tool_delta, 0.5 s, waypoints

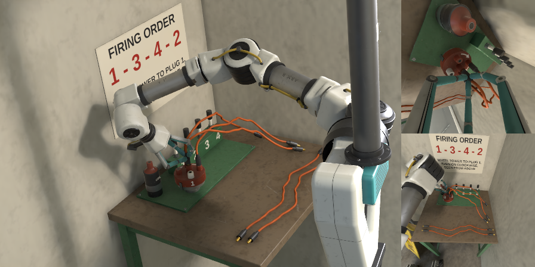R -173 991 1667, 42 74 52, 38 -67 64, 7, tips 0 -9 197, 10 5 199, -8 5 199. Base. Camera 1125, -6 48 87, 99 13 0

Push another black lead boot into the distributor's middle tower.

R501486513500500500497t500509497i479489491m519488491 B500500500
